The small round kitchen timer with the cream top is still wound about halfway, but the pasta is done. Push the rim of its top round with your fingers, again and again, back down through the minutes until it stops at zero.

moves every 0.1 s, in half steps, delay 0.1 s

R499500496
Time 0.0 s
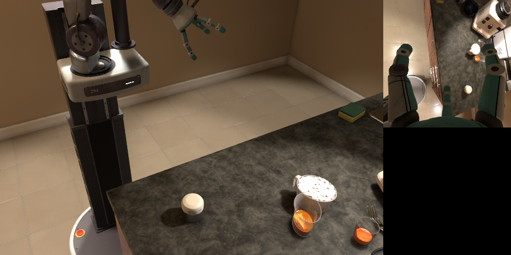C537 R511603496572569497497499400119t500431623i559534623m441534623e425528499

R497508483498502502500
R492520464493504503500
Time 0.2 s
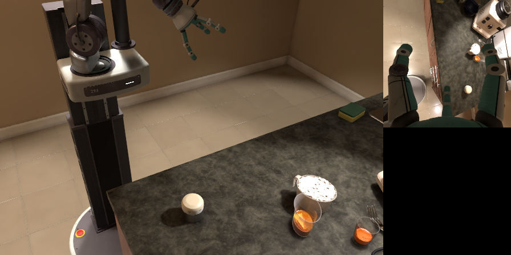C537 R511604495572570496497498400119t500431623i559534623m441534623e425528499

R489538435487506506500
R485554408482508511500
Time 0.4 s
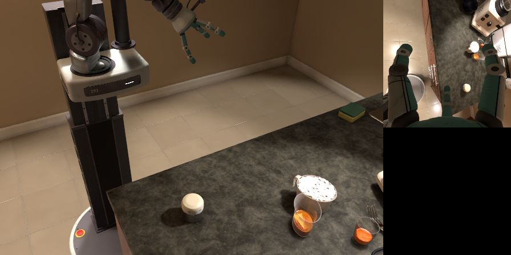C537 R510607490570571492495494400119t500431623i559534623m441534623e428528498

R482564391479510515500
R481568385479510515500
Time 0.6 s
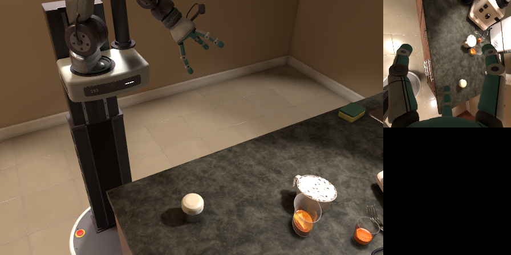C537 R508614480567573485493487401119t500431623i559534623m441534623e433529496

R482570383481510517500
R482570383481508517500
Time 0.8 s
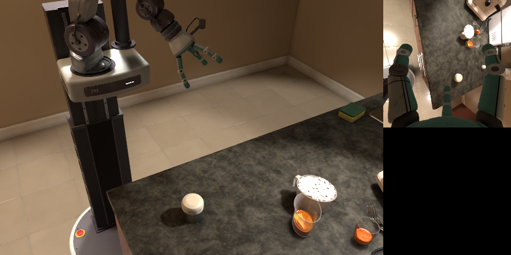C537 R506621469562576478491480403119t500431623i559534623m441534623e440531492

R484570384483506517500
R484572384485504518500
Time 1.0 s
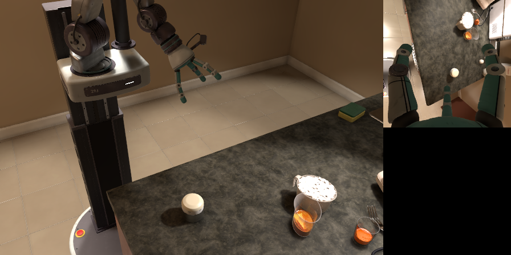C537 R505628458557578473490474404119t500431623i559534623m441534623e446534486

R484574384486504520500
R484574384486502520500
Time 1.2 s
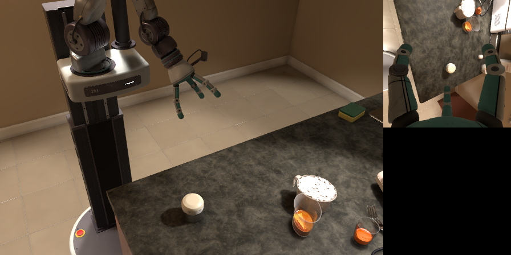C537 R504635447551580469491469405119t500431623i559534623m441534623e452539479

R486574382488500520500
R488574382489498518500
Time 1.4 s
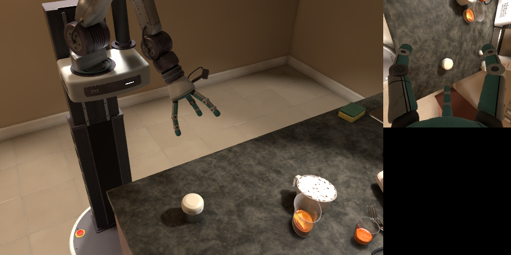C537 R503643436545582466494465407119t500431623i559534623m441534623e457545471

R487574384491496519500
R487574384493494519500
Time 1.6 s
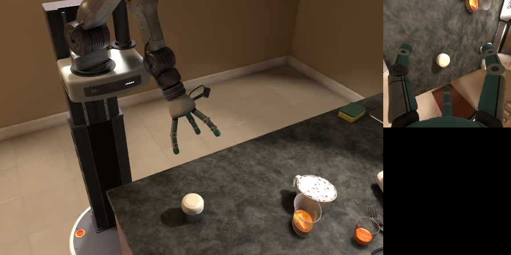C537 R503650425540584464497462408119t500431623i559534623m441534623e460552463

R489570387493492519500
R490566393495490517500
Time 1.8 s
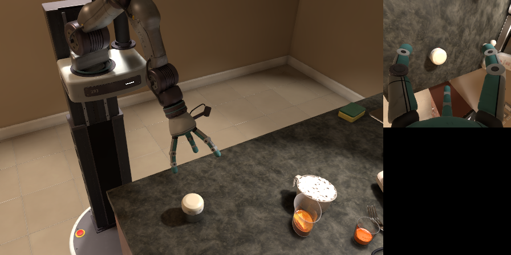C537 R502658414535586463503460408119t500431623i559534623m441534623e461560455

R491554409496492513500
R492542430496494510500
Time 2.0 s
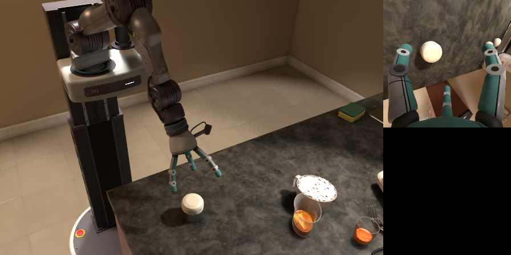C537 R502664404532588463508459409119t500431623i559534623m441534623e462567450

R492526452497494508500
R493514470
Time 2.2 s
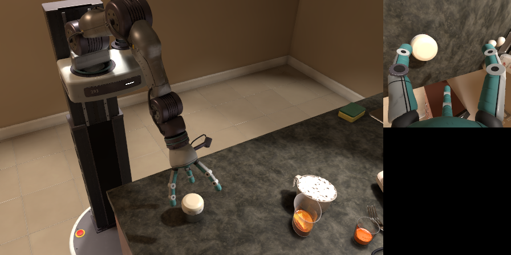C537 R501667399530588463511459410119t500431623i559534623m441534623e462572447

R494506485
R495502495500500500500
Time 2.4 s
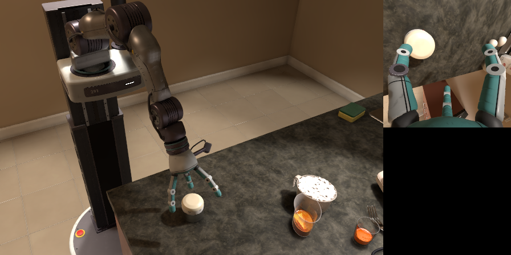C537 R501668397529588463512458410119t500431623i559534623m441534623e462573446

hold
hold
hold
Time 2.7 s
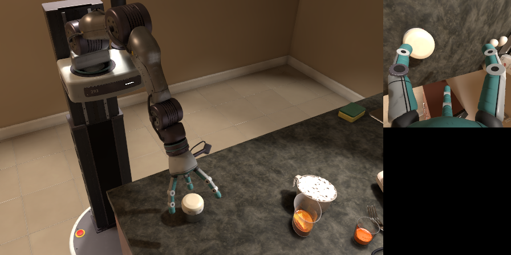C537 R501668397529588463512459410119t500431623i559534623m441534623e462573446

hold
hold
R494496499
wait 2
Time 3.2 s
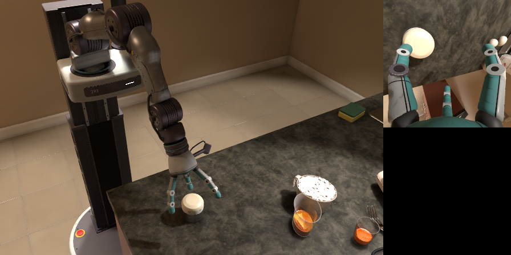C537 R501668397529588463512458410119t500431623i559534623m441534623e462573446

hold
R497514504
R497528504
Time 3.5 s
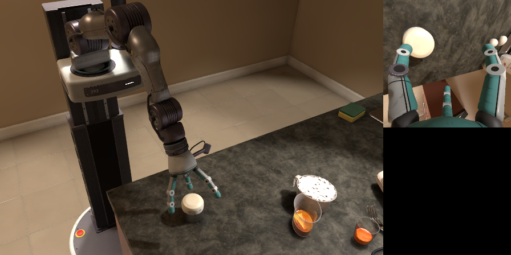C537 R501668397529588463512458410119t500431623i559534623m441534623e462574446

R498532502
R498528500
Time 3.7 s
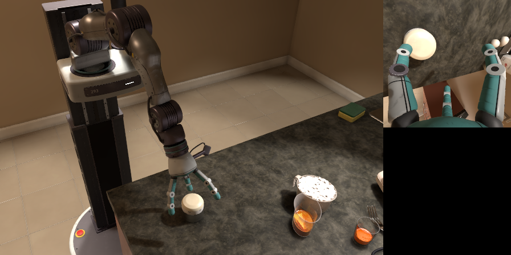C537 R501672397529588463512459410119t500431623i559534623m441534623e463576445

R498520498
R498514498500496502500
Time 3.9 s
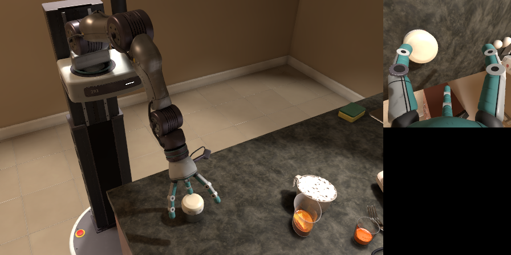C537 R501674397529588463512459410119t500431623i559534623m441534623e463578445

R506512499490474508500
R516508503483448517500
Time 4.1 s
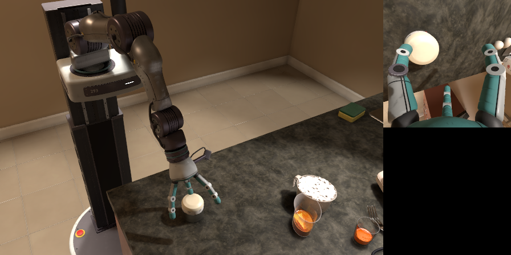C537 R501674398529589464514459410119t500432623i559534623m441534623e464578445

R521508506478434523500
R519508507476430524500
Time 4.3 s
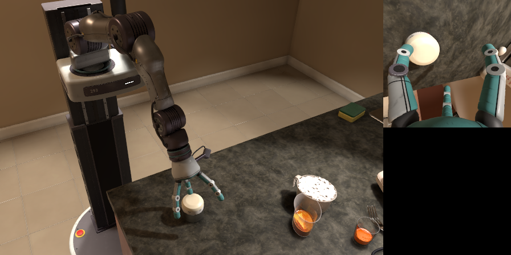C537 R504674399529589465535456417119t500433623i559534623m441534623e465578446

R516510511474430522500t500498500
R514512513474430522500t500497500
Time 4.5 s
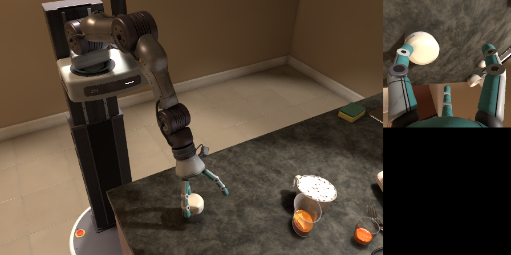C537 R506673401530589466558455432119t500433623i559534623m441534623e466578447

R513516517474430522500
R513516518474434520500t500497499
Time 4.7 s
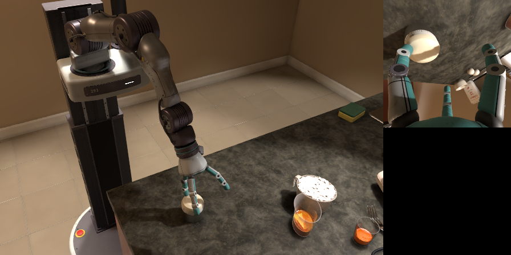C537 R508673403530589467576456451119t500432624i559534623m441534623e467578448

R508510514482456511500
R503502507
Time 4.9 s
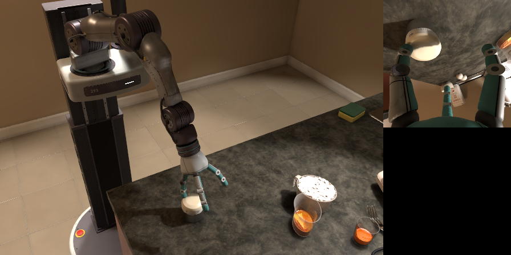C537 R509674405531589467587460472119t500432624i559534623m441534623e467578448

R502488502496496497500
R498476500499504496500
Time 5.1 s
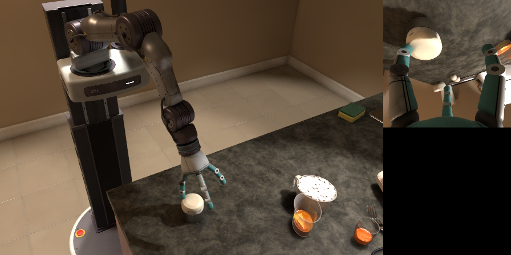C537 R509674405531589467588460476119t500431623i559534623m441534623e467577449

R492474486509534485500
R486480473521568473500t500501500
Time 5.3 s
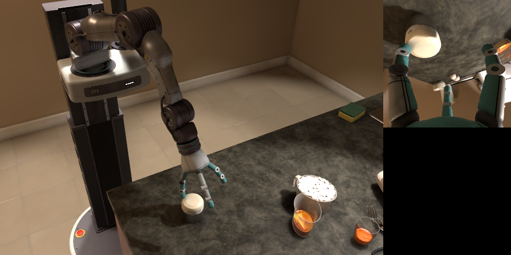C537 R509671404532589466587459473119t500430623i559534623m441534623e466575449

R477490470528588468500
R470496473530590467500
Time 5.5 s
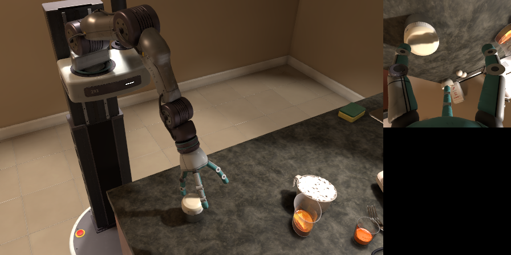C537 R508670401531588465571454447119t500430623i559534623m441534623e465575448

R463506479530590467500t500501500
R462514487526586468500
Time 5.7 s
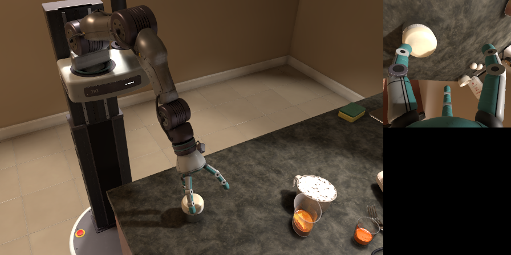C537 R505670399530588464545454424119t500431623i559534623m441534623e464575446

R473522493518556479500
R487524496
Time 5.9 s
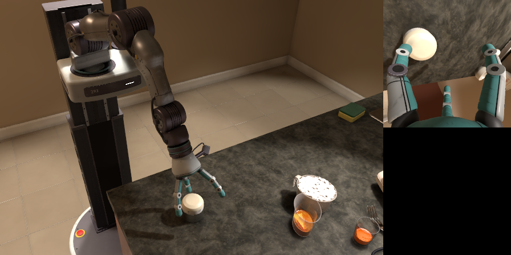C537 R501672398529588464516458411119t500431623i559534623m441534623e463576445

R495520495500504498500
R498514498498496502500
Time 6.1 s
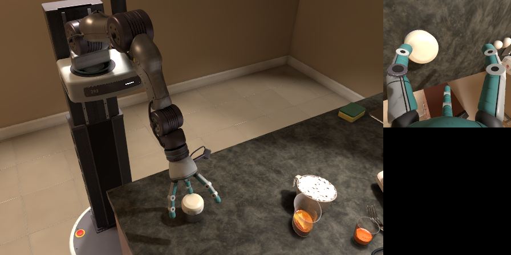C537 R501674397529589464512459410119t500431622i559534623m441534623e463578445

R508510499490474508500t500500501
R518508503482448519500
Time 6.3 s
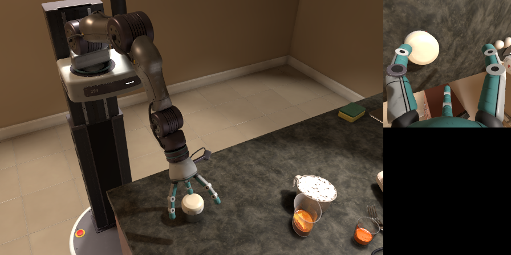C537 R501674398529589464514459410119t500432623i559534623m441534623e464578445

R521506506478432525500
R519508507476430524500
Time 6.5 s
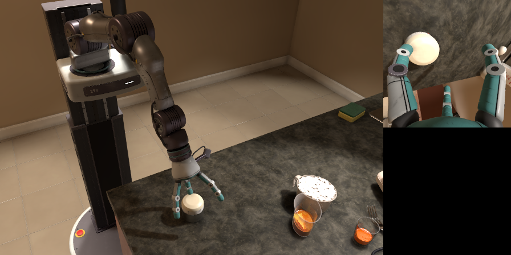C537 R505673400529589466541456420119t500433624i559534623m441534623e465578446

R516510511474428522500
R516514515474428522500t500498499
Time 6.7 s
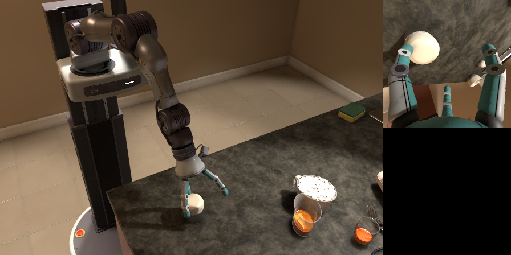C537 R506673401530589466557455431119t500433624i559534623m441534623e466578447

R515516517472428522500t500498499
R513516518474434520500t500497499
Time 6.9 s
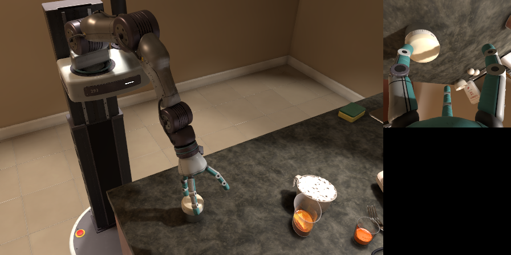C537 R508674403530589467576456451119t500432623i559534623m441534623e467578448

R508510514482456511500
R503500507
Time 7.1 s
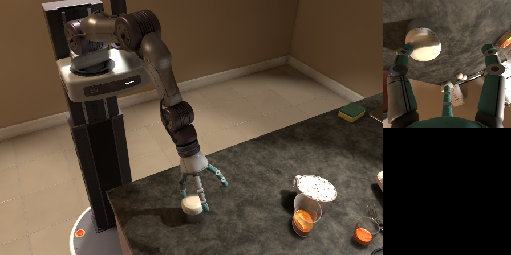C537 R509674405531589467587459472119t500432623i559534623m441534623e467578448

R502488502
R500478502498498498500
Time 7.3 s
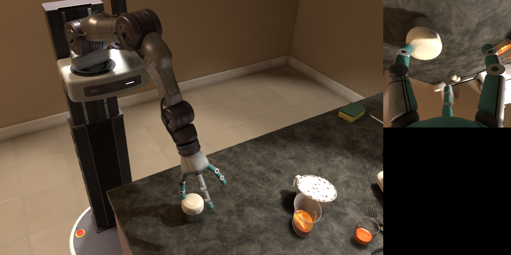C537 R509674405531589467588460476119t500431623i559534623m441534623e467577449

R500480502
R497488504t500501500
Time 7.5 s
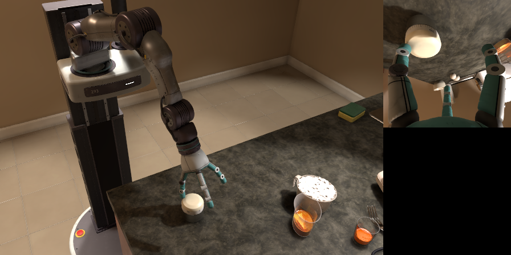C537 R509672405532589466588459476119t500430623i559534623m441534623e467575449

hold
hold
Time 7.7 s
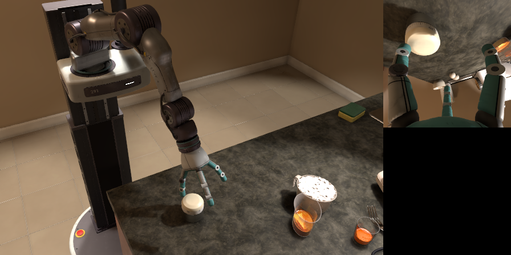C537 R509671405532588466588459476119t500430623i559534623m441534623e467575449

R491494482513540486500t500501500
R483490467525578470500
